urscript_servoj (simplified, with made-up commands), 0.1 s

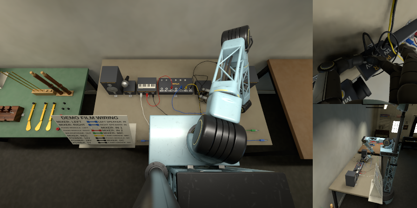R joints 18 90 -34 110 113 88 142, 485 -236 31, 55 52 -66, 0 78 62, 5, tips 0 -15 158, 30 95 176, 0 13 160, -30 94 176. Torso joints 781. Base. Head 0 69. Camera -4 203 1106, 36 0 -93, 0 -100 0
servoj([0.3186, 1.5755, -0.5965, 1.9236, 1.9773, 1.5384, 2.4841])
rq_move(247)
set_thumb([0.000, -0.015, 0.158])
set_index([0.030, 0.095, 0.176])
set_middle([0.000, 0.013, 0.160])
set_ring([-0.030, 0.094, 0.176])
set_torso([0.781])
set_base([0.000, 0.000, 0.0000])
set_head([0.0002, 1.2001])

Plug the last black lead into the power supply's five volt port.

servoj([0.3187, 1.5757, -0.5970, 1.9224, 1.9758, 1.5387, 2.4843])
rq_move(255)
set_thumb([0.000, -0.005, 0.152])
set_middle([0.000, -0.002, 0.151])
set_base([0.000, 0.000, 0.0004])
set_head([0.0004, 1.1980])
